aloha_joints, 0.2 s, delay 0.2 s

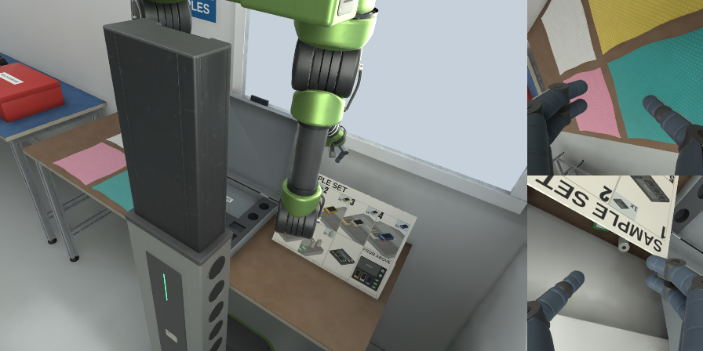R joints -22 -9 129 -38 -91 -106, 455 -138 320, 29 13 -95, -56 83 -6, 67, tips 0 -43 146, 12 42 146, -12 42 146. L joints 64 -13 112 1 -103 -2, 247 549 185, 29 51 -81, -37 -72 -59, 60, tips 0 39 146, 12 -38 147, -12 -38 147. Torso joints 824. Base. Camera -558 -476 982, 70 40 -59, 55 -83 9
[1.125, -0.235, 1.959, 0.019, -1.796, -0.043, 0.48, 0.000, 0.039, 0.146, 0.012, -0.038, 0.147, -0.012, -0.038, 0.147, -0.392, -0.163, 2.254, -0.670, -1.589, -1.858, 0.53, 0.000, -0.043, 0.146, 0.012, 0.042, 0.146, -0.012, 0.042, 0.146, 0.824, 0.000, 0.000, 0.000]

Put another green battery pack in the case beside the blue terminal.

[1.126, -0.236, 1.960, 0.019, -1.796, -0.044, 0.48, 0.000, 0.040, 0.146, 0.012, -0.038, 0.147, -0.012, -0.039, 0.147, -0.239, -0.061, 2.033, -0.570, -1.444, -1.909, 0.55, 0.000, -0.043, 0.146, 0.012, 0.043, 0.146, -0.012, 0.043, 0.146, 0.824, 0.000, 0.000, 0.000]
